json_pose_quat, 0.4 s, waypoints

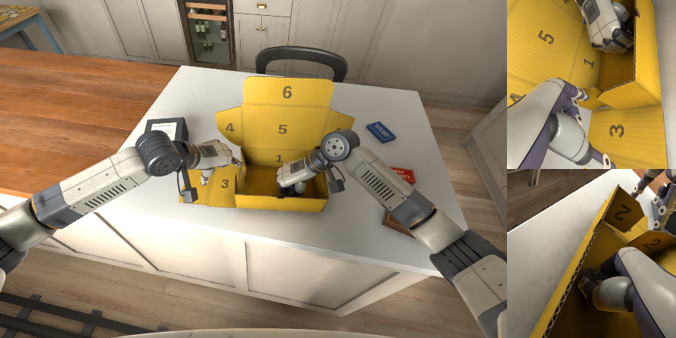R 488 -103 -7, -5 -5 -100, 7 100 -5, 0, tips 34 66 101, 21 42 64, 5 40 64, -10 38 59, -22 38 55. L 529 85 58, 26 -3 -96, -45 88 -15, 70, tips 15 12 123, 15 -103 125, 6 -43 74, -10 -40 66, -21 -39 59. Base. Head 0 52. Camera 122 1 593, 62 0 -79, 0 -100 0
{"right": {"position": [0.488, -0.103, -0.007], "rotation": [0.027, -0.034, -0.999, 0.024], "gripper": 0.000, "thumb": [0.034, 0.066, 0.101], "index": [0.021, 0.042, 0.064], "middle": [0.005, 0.040, 0.064], "ring": [-0.010, 0.038, 0.059], "little": [-0.022, 0.038, 0.055]}, "left": {"position": [0.529, 0.085, 0.058], "rotation": [0.125, -0.240, 0.961, -0.046], "gripper": 0.070, "thumb": [0.015, 0.012, 0.123], "index": [0.015, -0.103, 0.125], "middle": [0.006, -0.043, 0.074], "ring": [-0.010, -0.040, 0.066], "little": [-0.021, -0.039, 0.059]}, "base": [0.000, 0.000, 0.000], "head": [-0.001, 0.908]}

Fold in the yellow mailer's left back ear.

{"right": {"position": [0.487, -0.106, -0.018], "rotation": [0.027, -0.034, -0.999, 0.034], "thumb": [0.034, 0.055, 0.111], "ring": [-0.009, 0.037, 0.059], "little": [-0.022, 0.037, 0.055]}, "left": {"position": [0.558, 0.047, 0.054], "rotation": [0.189, -0.236, 0.951, -0.065], "index": [0.017, -0.107, 0.123]}}
